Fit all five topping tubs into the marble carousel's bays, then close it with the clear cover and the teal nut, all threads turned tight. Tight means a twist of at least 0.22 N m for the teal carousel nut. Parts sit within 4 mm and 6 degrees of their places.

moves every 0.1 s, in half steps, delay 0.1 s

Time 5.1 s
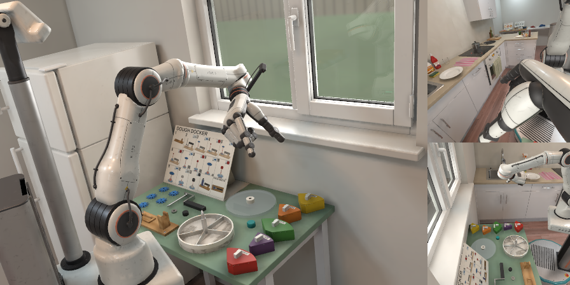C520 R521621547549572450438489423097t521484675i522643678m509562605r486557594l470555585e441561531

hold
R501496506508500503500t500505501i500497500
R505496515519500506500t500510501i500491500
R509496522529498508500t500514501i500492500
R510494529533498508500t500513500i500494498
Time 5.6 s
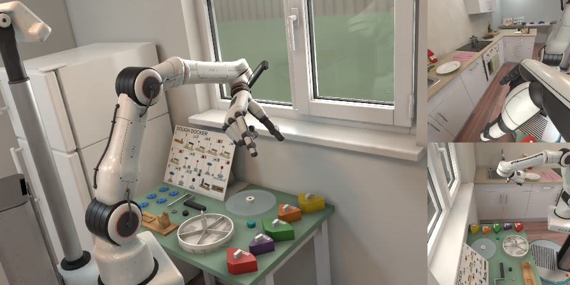C520 R521621551547577457438494422085t522492676i522635680m509562605r486557594l470555585e441562530

R509492531538498508500t500512500i500493499
R509494531538496508500t500512500i500489500
R509494531539496507500t500513500i500487500
R508494534539496507500t500512500i500488500
R510494533539498507500t500511500i500489500
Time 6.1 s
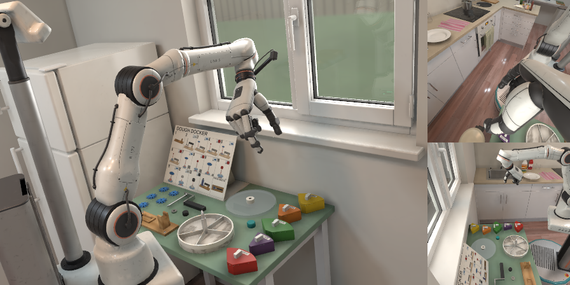C520 R524622562541590486439516423057t522513677i522619678m509562605r486557594l470555585e442560527

R509494531540498504500t500510500i500488500
R509496531540500504500t500510500i500488500
R507496532540500504500t500509500i500488500
R510496533540502504500t500509500i500495500
R509496531540504504500t500508500i499495500
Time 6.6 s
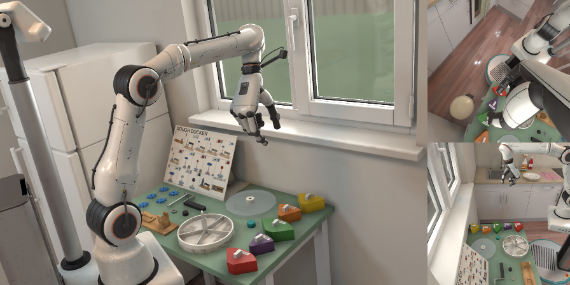C520 R527621573536591518437539433032t522528677i522601678m509562605r486557594l470555585e442559523

R509498531540504504500t500506499i500492498m500500499r500501499l501500498
R507500532540506504500t499500500i500498500m500501500r500501500l501500499
R507498532540510504500t500502500i500497500
R507500532539510505500t501513498i501488498m500500498r499500498l500501498
R507504532537512506500t500501500i499500500m500500501r500500501l500500501
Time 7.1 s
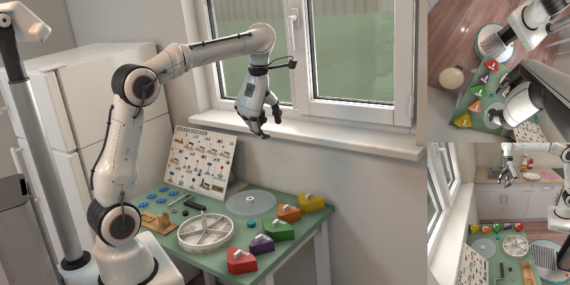C520 R530621585535581547430555455024t521535676i522597678m509562605r486557593l470555584e442558518

R507508532536514509500r500500501l500500501
R506522533535516511500
R507540532531518513500
R506562533527520518500
R505576531524520521500
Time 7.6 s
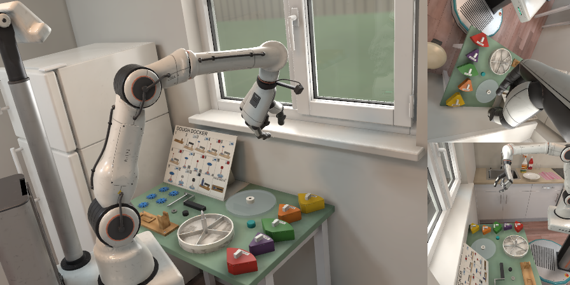C520 R532628596535569563419556484023t521535676i522597678m509562606r486557594l470555585e443558515

R505586531523522522500
R506590530521522523500
R506592529518524522500
R504592529516526523500
R502592530514526524500
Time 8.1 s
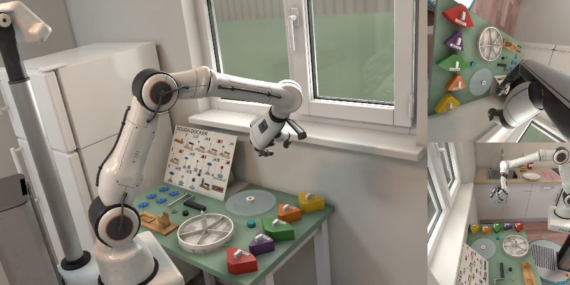C520 R535652606535565567408537512023t521535676i522597678m509562606r486557594l470555585e453563518

R502590530514526522500
R504590529513528520500
R502590530510530520500
R503594532508530521500
R501594533507530519500
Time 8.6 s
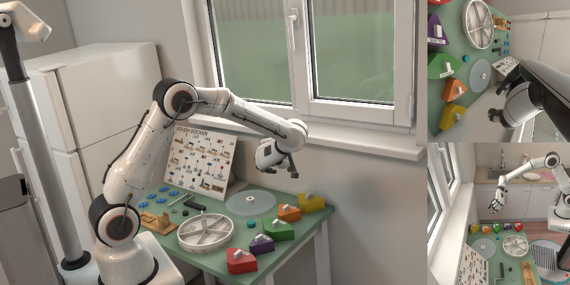C520 R537678615538567564409514539023t521535676i522597678m509562606r486557594l470555585e464571524

R501598533506530520500
R502596530505530518500
R502588526503526514500
R502572521501520511500
R500550513499514507500
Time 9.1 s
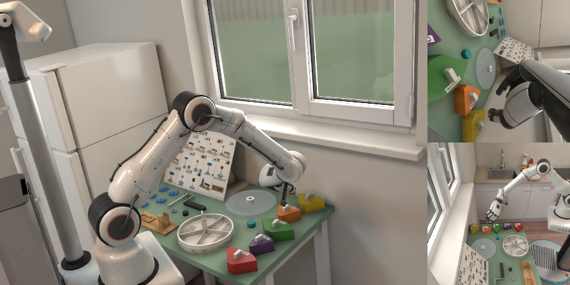C520 R538704624541572555422498562024t521535676i522597678m509562606r486557594l470555585e474584532

R497536508500510504500
R497516504
hold
hold
hold
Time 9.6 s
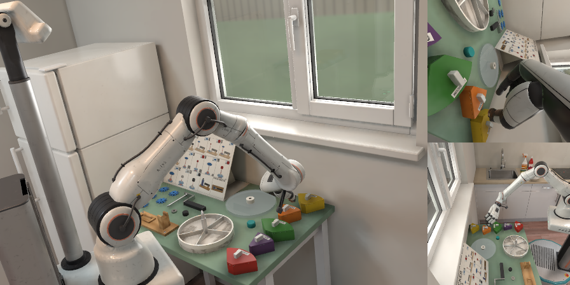C520 R539710626543574553426495567024t521535676i522597678m509562606r486557594l470555585e476589535

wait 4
R498496496
hold
hold
hold
R498512505t500505500i500495500
R496524513
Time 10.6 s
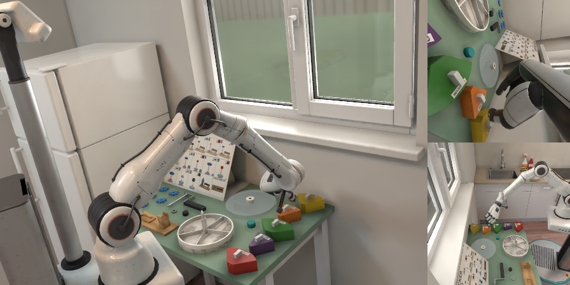C520 R539710626543574553426496567023t521535676i522597678m509562606r486557594l470555585e476588535

R496532513t500505500i500495500
R498530510502500499500t500504500i500495500
R497528504t500503500i500495500
R498524501t500503500i500495500
R497518499t500503500i500495500
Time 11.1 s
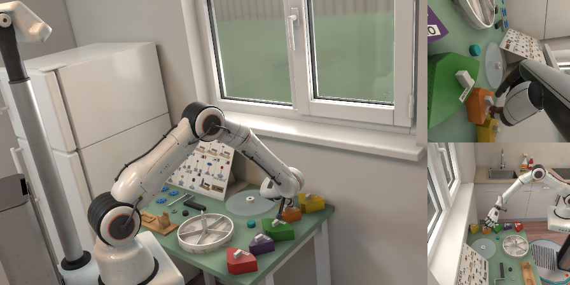C520 R538719629542573553425495566012t521542676i522589678m509562606r486557594l470555585e478594538

R499512498t500504500i500495500
R499504498t500504500i501494500
Rt500504500i501494500
Rt500504500i501494500
Rt500504500i500494500
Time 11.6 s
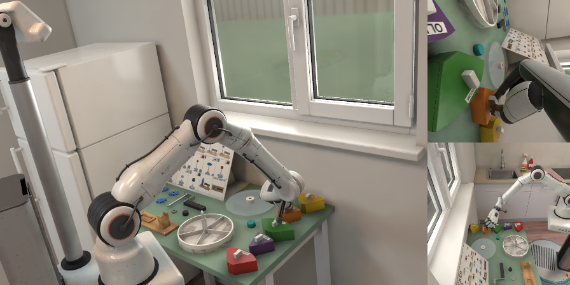C520 R538722629543573553425495566003t521548677i523581679m509562606r486557594l470555585e479597539

Rt500501500i500498499
Rt501506498i501493497m500500498r500500498l500500498
Rt501513496i502487495m500499495r500500496l501500496
Rt502516495i503484494r500500496l501501496
Rm500500495r500500496l501501496
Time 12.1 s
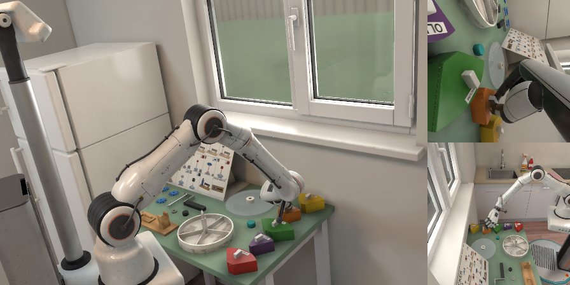C520 R538722629543573553425495566000t521549676i523578678m509562602r486557591l470556582e479597539

Rt502516495m500500495r500500496l501501496
R499496498t501516495r500500496
R498484496500498500500m500500496r499501496l500501497
R495468496500496500500m500500496r499501496l500501497
R492444493500494500500
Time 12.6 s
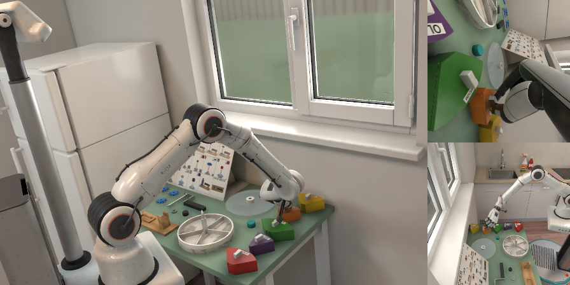C520 R538720629542573554425495566000t522549676i524578678m509562596r486558585l470557576e479596539

R488426490500492500500m500500496r500501496l500501497
R482408487500488500500
R476398483500482500500m500501497r500502498l500501498
R469398478500474500500
R462410474499470503500m500502498r499502499
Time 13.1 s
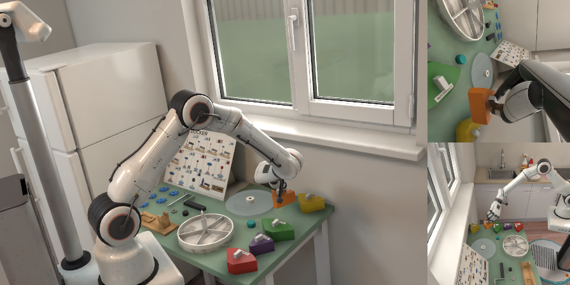C520 R532697626536573559417496556000t521549676i524578678m509563591r486559580l469559573e472583533

R457444473499466503500
R454478472499462503500
R454496472499460503500
R452498473499460503500
R452498473499462503500
